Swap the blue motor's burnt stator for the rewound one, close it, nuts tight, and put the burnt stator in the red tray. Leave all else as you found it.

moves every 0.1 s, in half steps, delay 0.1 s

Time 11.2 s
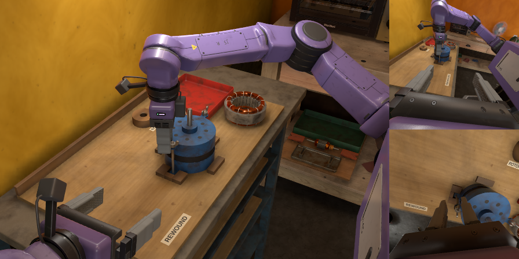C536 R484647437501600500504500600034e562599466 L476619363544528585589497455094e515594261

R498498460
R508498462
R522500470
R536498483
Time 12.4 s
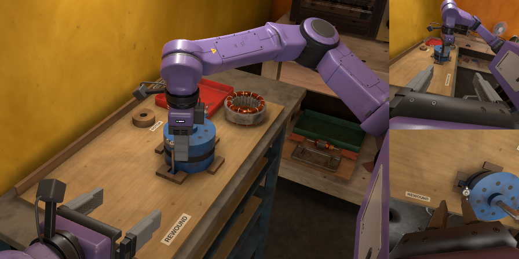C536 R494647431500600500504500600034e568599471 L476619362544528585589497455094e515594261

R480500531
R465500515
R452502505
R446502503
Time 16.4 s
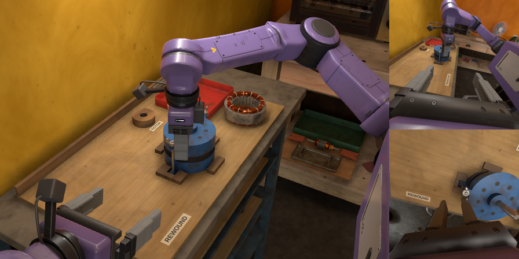C536 R494647431500600500504500600034e568599471 L476619362544528585589497455094e515594261

R489500530
hold
hold
hold
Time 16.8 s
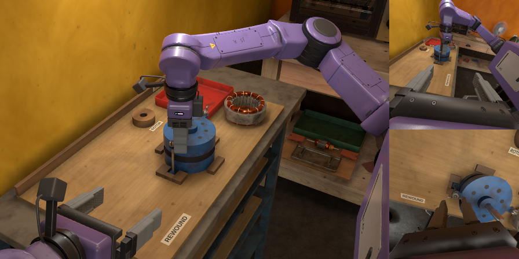C536 R493647436500600500504500600034e569599472 L476618363544528585589497455094e515594261

hold
hold
hold
R480500500
R463500499
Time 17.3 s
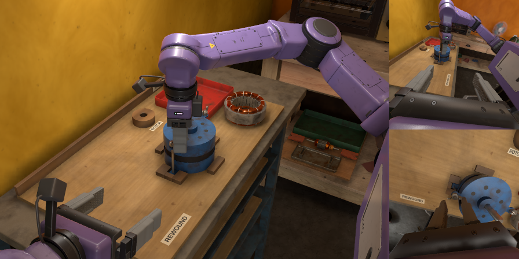C536 R493647437500600500504500600034e569599472 L476618363544528585589497455094e515594261

R450500500
R447500501
R456500496
R469500486
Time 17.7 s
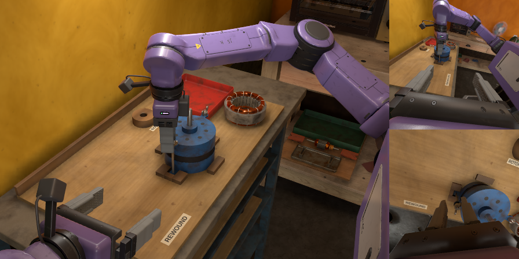C536 R485647437500600500504500600034e564599468 L476619363544528585589497455094e515594261

R482498472
R492498459
R503498460
R513498464
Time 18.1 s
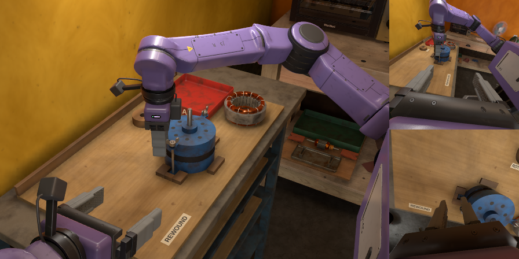C536 R482647433500600500504500600035e560599464 L476618363544528585589497455094e515594261

R529500478
R542500490
R552500497
R554498497
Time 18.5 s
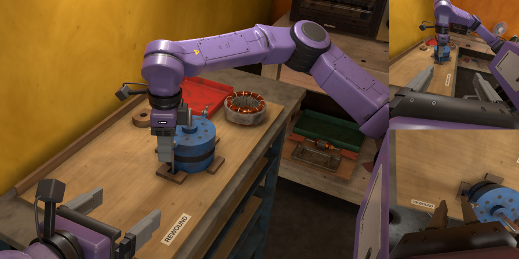C536 R486647429499600501504499600034e561598465 L476619363544528585589497455094e515594261

R547498503
R536498513
R520500529
R508500541
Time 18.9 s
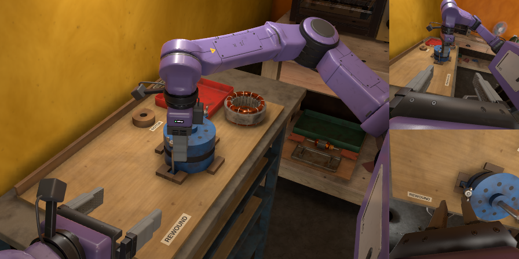C536 R494646430499600500504500600034e566598470 L476618363544528585589497455094e515594261

R497500540
R487500536500502500500
R472500523500512500500
R463502510500524500500
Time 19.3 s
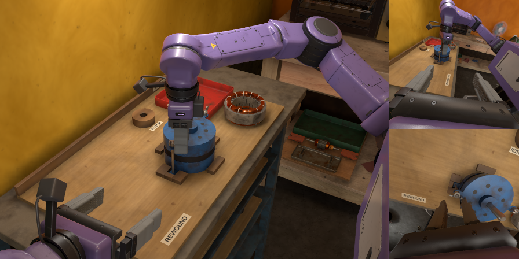C536 R493646436500600500505500600034e569599472 L476618363544528585589497455094e515594261

R468500508500536500500
R482500512500540500500
R495498511500530500500
hold
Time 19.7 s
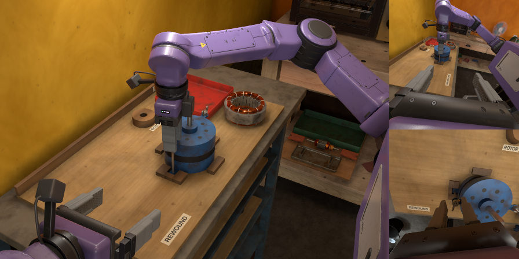C536 R488646438500600500524500597034e566599470 L476619363544528585589497455094e515594261

R501500503
R500500500500502500466
hold
R500500500
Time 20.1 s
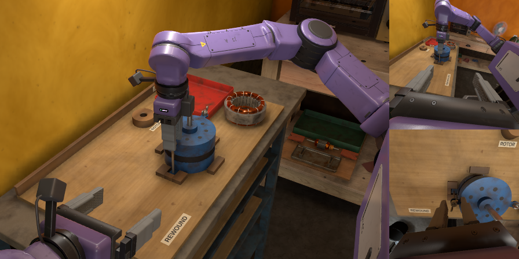C536 R489646438500600500528500596017e566599470 L476619363544528585589497455094e515594261

hold
R500500500500496500500
R500496500500484500500
R500492500500472500500
R500492500500474500500
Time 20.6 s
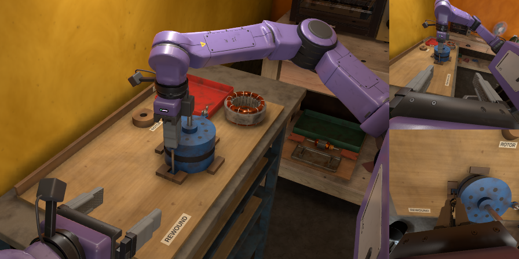C536 R489646438500600500526500597012e566599470 L476619363544528585589497455094e515594261

hold
hold
hold
hold
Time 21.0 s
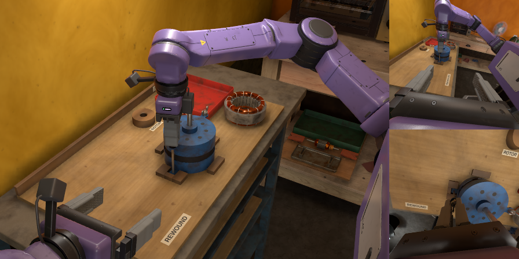C536 R489645438500600500515500599012e566598470 L476619363544528585589497455094e515594261

R501476498
R502456496500502500500
R502448490500510500500
R502460481502518501500e494488489
R503490469500530500500
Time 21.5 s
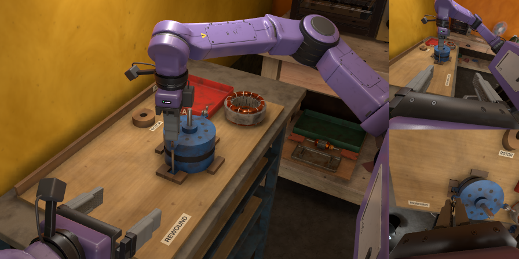C536 R489640438500600500516500599012e566596468 L476618363544528585589497455094e515594261

R504518460500538500500
R507540455500544500500
R506546452500546500500
R506548452500546500500
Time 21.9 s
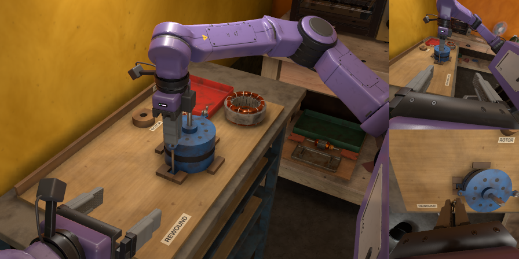C536 R489641432500600500536500593012e564597468 L476619363544528585589497455094e515594261

R506550452500546500500
R506550452500546500500
R506550452500546500500
R506548452498548499500
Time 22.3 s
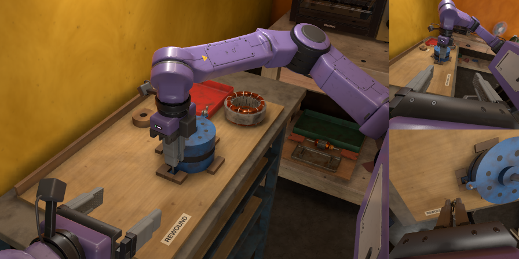C536 R490649424500600501559499581012e561601467 L476619363544528585589497455094e515594261

R508548453500546500500
R506552457499542502500
R505554463499536502500
R504554476500526500500
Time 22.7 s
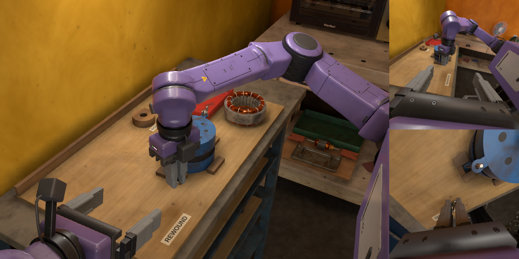C536 R491658416500600501578499562012e558606466 L476619363544528585589497455094e515594261

R504552486
R501544494500506500500
R501534498
R501520498
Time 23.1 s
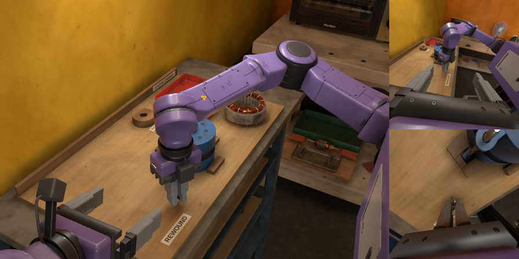C536 R492666413500600501585500553012e556611466 L476619363544528585589497455094e515594261

R500510500
hold
hold
R500500500500500500524
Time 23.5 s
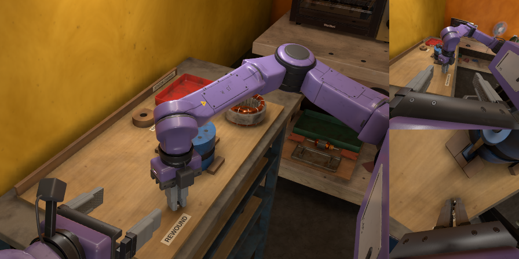C536 R492669412500600500585500552012e556612466 L476618363544528585589497455094e515594261

hold
hold
hold
R502496501
R502474501
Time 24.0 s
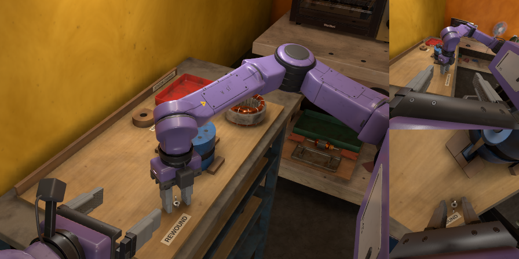C536 R492669412500600500585500552036e556612466 L476619363544528585589497455094e515594261

R500446500500502500500
R499410502500512500500
R501388503500522500500
R502380510500532500500
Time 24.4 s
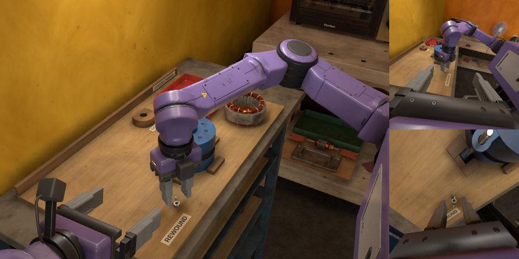C536 R492662413500600500586500551036e557608466 L476619363544528585589497455094e515594261

R507384518500536500500
R511398535500536500500
R513412550500536500500
R519430567500536500500
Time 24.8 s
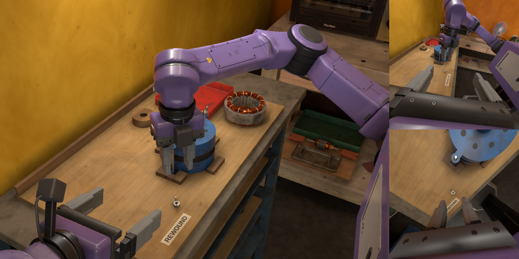C536 R492642415500600500594500533036e560599464 L476619363544528585589497455094e515594261

R523446582501536498500
R528462600501536498500
R531474614500536500504
R533484624500536500500
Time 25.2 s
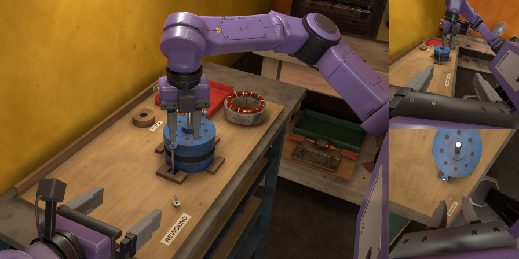C536 R496632428500600500599500513036e567595469 L476619363544528585589497455094e515594261

R535488629500536500500
R535490629501536498500
R535494629501536498500
R533504619501536498500
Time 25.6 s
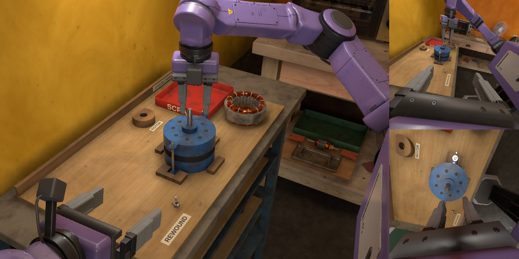C536 R501629449500600500600500492040e578596476 L476618363544528585589497455094e515594261

R528518604500536500500
R521536577502536501500
R514550552502536501500
R508554527501536498500
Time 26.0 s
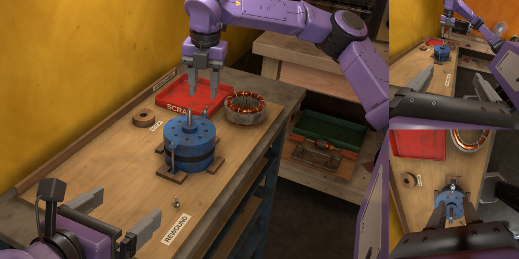C536 R506631468500600499596500471040e586598481 L476618363544528585589497455094e515594261

R503546512501534498500
R502528505500526500500
hold
hold
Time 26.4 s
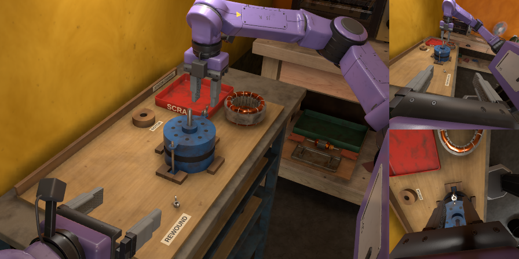C536 R507640471500600500588499453040e588603484 L476619363544528585589497455094e515594261

R500500500
hold
hold
R500518500
R500536500
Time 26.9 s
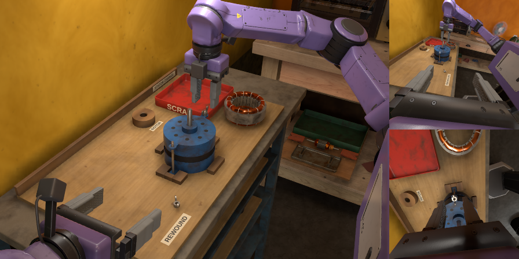C536 R507640471500600500587500451040e588603484 L476619363544528585589497455094e515594261

R500544500
R498538499e499522506
R500524500e500516504
Re499508502
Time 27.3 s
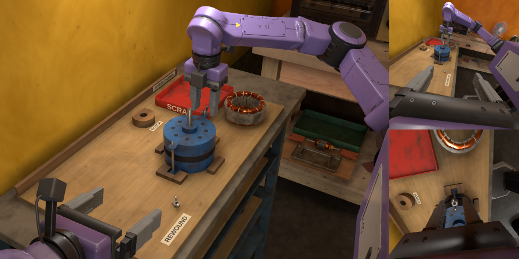C536 R507647471500600500587500451040e589606485 L476619363544528585589497455094e515594261

hold
R501500498500500500460
hold
hold
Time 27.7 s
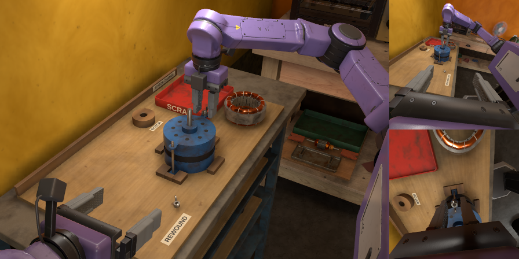C536 R507647471500600500587500450017e589607485 L476618363544528585589497455094e515594261

hold
R500500500500492500500
R500500500500454500500
R500500500500410500500
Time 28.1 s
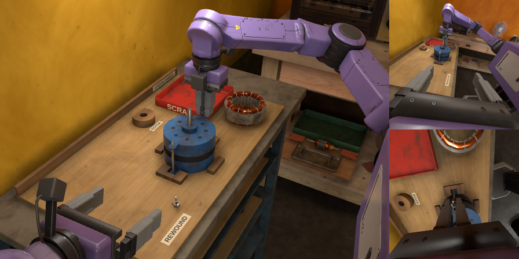C536 R507647471500600500588500453013e589607485 L476618363544528585589497455094e515594261

R499500502500376500500
R499500502500364500500
R499500502500360500500
R500500500500358500500
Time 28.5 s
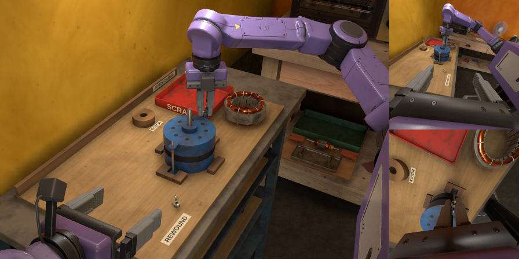C536 R507647471500600500598500518012e589605485 L476618363544528585589497455094e515594261

R500500500500358500500
R500500500500360500500e501494498
R500500500500360500500
R500500500500366500500
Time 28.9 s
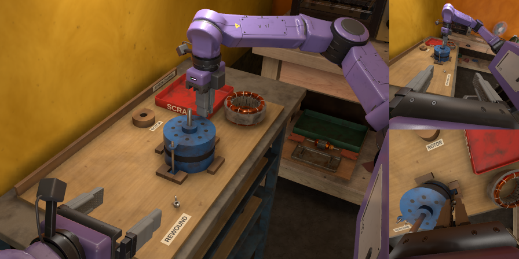C536 R507647471500600500554500584012e589603484 L476618363544528585589497455094e515594261

R500500500500404500500
R499500502500448500500
hold
hold
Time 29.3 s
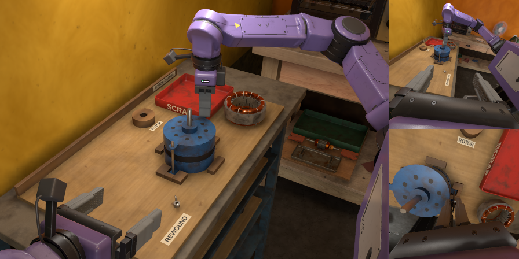C536 R507647471500600500505500600012e590602484 L476618363544528585589497455094e515594261

hold
hold
R500500500500500500522
hold
R500500500
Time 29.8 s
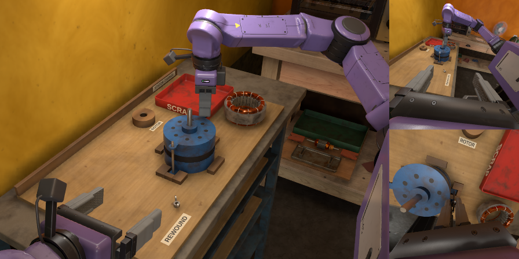C536 R507647471500600500504500600024e590602484 L476618363544528585589497455094e515594261

hold
R510500502
R525500507
R536500512
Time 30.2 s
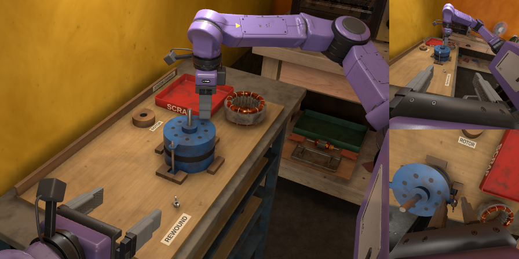C536 R508647471500600500504500600034e590602484 L476619363544528585589497455094e515594261

R536498518
R528498525
R515498535
R503500538
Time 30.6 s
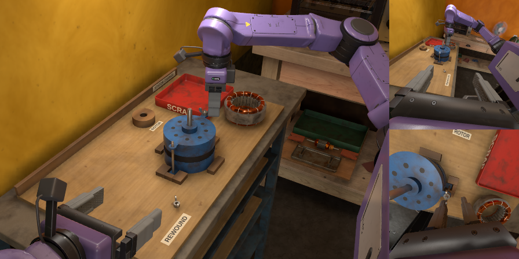C536 R513647475500600500504500600035e595603485 L476618363544528585589497455094e515594261

R492500538
R480500531
R464500517
R454500506
